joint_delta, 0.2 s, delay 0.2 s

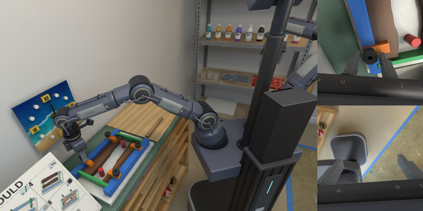R joints -19 -11 -16 100 -23 92 3, 312 -316 1136, 0 0 -100, 0 -100 0, 110. L joints 93 34 3 48 -1 78 -149, 42 781 956, 0 0 -100, -85 -53 0, 39. Torso joints 495. Base. Camera -591 507 1591, 82 -12 -56, -20 -98 -7

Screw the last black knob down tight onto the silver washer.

L476501448501536499792500 B500500500
